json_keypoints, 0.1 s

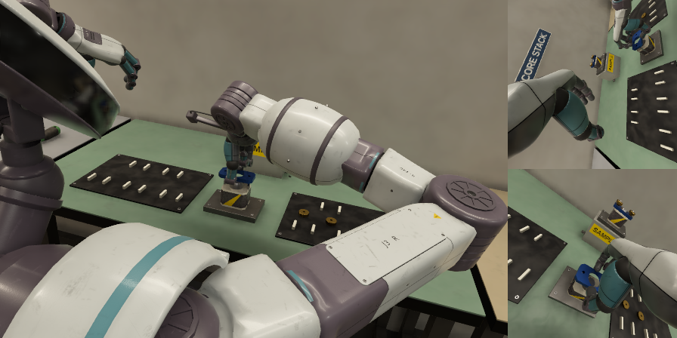R 730 -43 951, 1 -1 -100, 100 7 1, 24, tips 24 27 134, 25 87 135, 9 56 79. L 685 298 1144, 50 27 -82, -65 75 -15, 68, tips 22 -14 154, 30 -102 155, 6 -102 155. Base. Camera -98 -341 1412, 86 27 -44, 34 -94 9
{"right": {"points": [728.9, -42.2, 1070.7, 707.5, -44.4, 950.5, 751.7, -41.4, 950.8], "thumb": [24.4, 27.0, 133.7], "index": [25.2, 87.4, 134.6], "middle": [8.9, 56.0, 78.5]}, "left": {"points": [625.0, 264.8, 1243.0, 656.4, 330.2, 1137.9, 713.4, 264.9, 1150.8], "thumb": [21.8, -14.1, 153.5], "index": [29.8, -102.0, 155.0], "middle": [6.0, -102.1, 154.7]}, "base": [0.0, 0.0, 0.000]}

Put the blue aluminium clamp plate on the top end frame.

{"right": {"points": [728.5, -41.5, 1069.1, 714.9, -43.2, 949.0, 743.6, -41.3, 949.2], "thumb": [25.1, 37.1, 130.6], "index": [26.5, 76.4, 131.3]}, "left": {"points": [624.8, 265.1, 1243.0, 656.2, 330.7, 1137.8, 713.4, 265.1, 1150.8], "thumb": [21.8, -14.2, 153.5], "index": [29.8, -102.3, 155.0], "middle": [6.0, -102.8, 154.7]}, "base": [0.0, 0.1, 0.000]}
